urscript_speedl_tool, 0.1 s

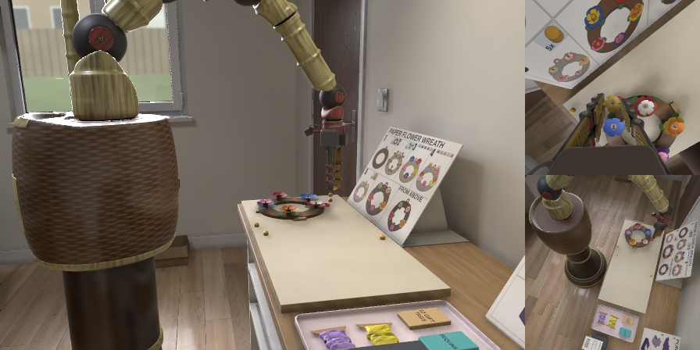R 221 345 1369, 1 100 0, -44 1 -90, 32. Base. Camera 445, 0 22 97, 100 2 0

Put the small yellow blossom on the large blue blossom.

speedl(in_tool([-0.203, 0.005, 0.006, 0.03, 0.03, 0.32]), a=5)
rq_move(194)
set_base([0.000, 0.000, 0.00])
